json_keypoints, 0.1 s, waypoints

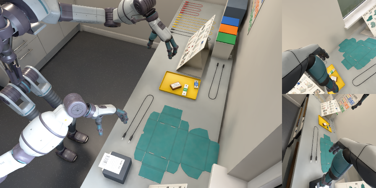R 627 -93 975, 29 -19 -94, 55 83 0, 111, tips 22 -8 153, 30 123 155, 6 124 154. L 733 316 1175, -3 2 -100, -98 17 3, 111, tips 22 8 153, 30 -123 155, 6 -124 154. Base. Camera 960 -498 1878, -24 57 -79, 93 37 -1
{"right": {"points": [592.2, -70.2, 1087.3, 590.4, -147.3, 974.3, 663.0, -37.8, 974.9], "thumb": [21.7, -8.1, 153.1], "index": [29.8, 122.9, 154.9], "middle": [5.8, 124.3, 154.4]}, "left": {"points": [736.4, 313.8, 1294.8, 668.4, 327.6, 1176.9, 797.7, 305.0, 1172.8], "thumb": [21.8, 8.1, 153.1], "index": [29.8, -122.9, 154.9], "middle": [5.8, -124.2, 154.4]}, "base": [0.0, 0.0, 0.000]}

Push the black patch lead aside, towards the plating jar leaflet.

{"right": {"points": [592.4, -70.1, 1087.5, 600.3, -134.0, 974.8, 655.2, -51.3, 975.4], "thumb": [21.8, 8.9, 153.5], "index": [29.7, 106.7, 154.8], "middle": [5.9, 106.7, 154.4]}, "left": {"points": [719.2, 300.0, 1220.8, 667.6, 330.4, 1105.5, 755.3, 283.8, 1097.1], "thumb": [20.9, -8.8, 153.5], "index": [29.8, -106.7, 154.8], "middle": [5.8, -106.6, 154.4]}, "base": [0.2, -0.4, 0.001]}
